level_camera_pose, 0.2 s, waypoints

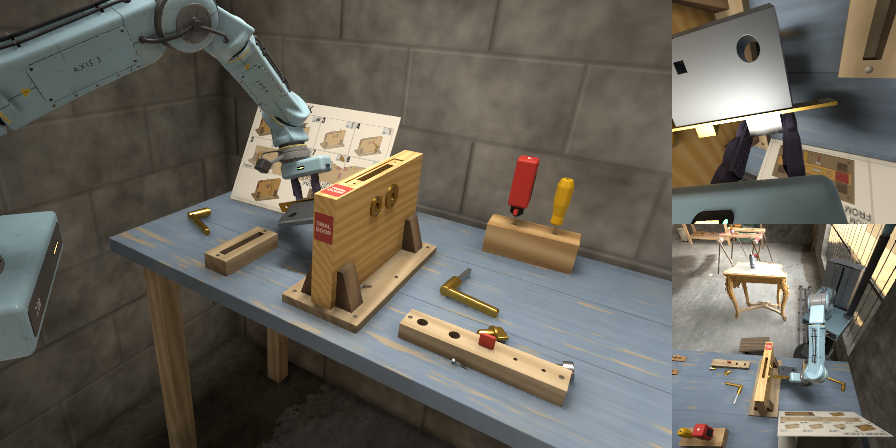R -55 374 910, 22 91 -36, -86 36 38, 33. Base. Camera 486, 2 42 91, 100 -5 0
R486593477522591464414536538033 B500500500

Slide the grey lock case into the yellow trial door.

R483586477535588469432547557000
